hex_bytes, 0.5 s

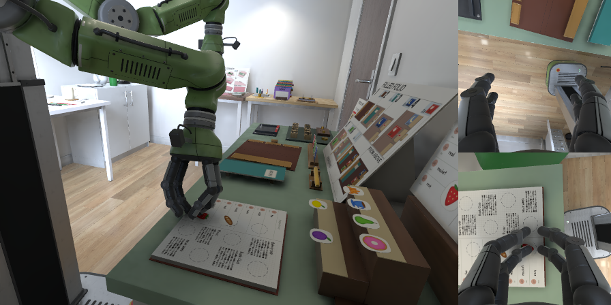R -59 253 399, -6 93 -37, -96 5 28, 10, tips 18 -13 147, 18 13 146, -18 12 146, -18 -13 146. L -57 57 903, 0 100 0, -15 0 -99, 126, tips 18 74 147, 18 -74 147, -18 -74 147, -18 74 147. Base. Camera 284, 2 33 94, 100 -5 0

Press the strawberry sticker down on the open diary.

7EC81A83C66B7FB75FD7A80080080080080080080080B8028007DE8068067FE803800800800000800800800800800800800800800800800800800800800
